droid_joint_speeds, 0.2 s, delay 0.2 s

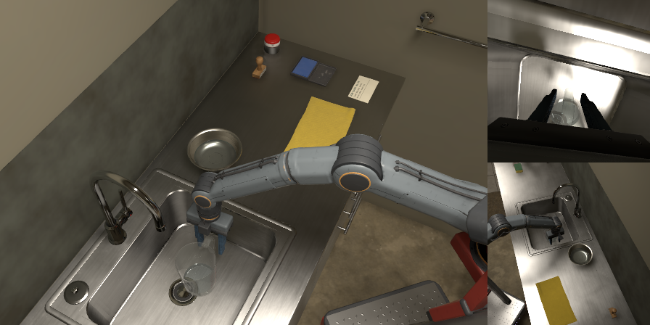R joints -59 64 63 6 52 -84, 400 664 817, -6 6 -100, -65 -76 0, 60. Torso joints 686. Camera -323 758 2158, 59 -17 -79, -29 -96 -2

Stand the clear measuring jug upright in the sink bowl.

[0.02, -0.32, 0.07, -0.02, 0.26, 0.01, 0.53, 0.000]
